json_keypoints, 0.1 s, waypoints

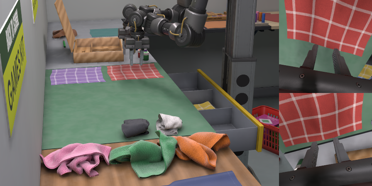R 412 -174 874, 5 1 -100, 99 13 5, 36. L 377 35 875, 5 1 -100, -99 -16 -5, 35. Base. Camera 407 1995 1437, -2 -94 -34, -100 3 -1
{"right": {"points": [405.5, -174.4, 994.0, 384.0, -177.1, 872.8, 439.1, -170.0, 875.6]}, "left": {"points": [371.1, 33.5, 995.0, 349.7, 30.4, 873.9, 403.5, 38.9, 876.4]}, "base": [0.0, 0.0, 0.000]}

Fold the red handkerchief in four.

{"right": {"points": [411.6, -161.4, 993.8, 390.5, -164.3, 872.5, 445.2, -155.2, 875.5]}, "left": {"points": [371.8, 38.1, 994.7, 350.2, 34.8, 873.5, 404.1, 43.3, 876.0]}, "base": [-1.1, 0.0, -0.022]}
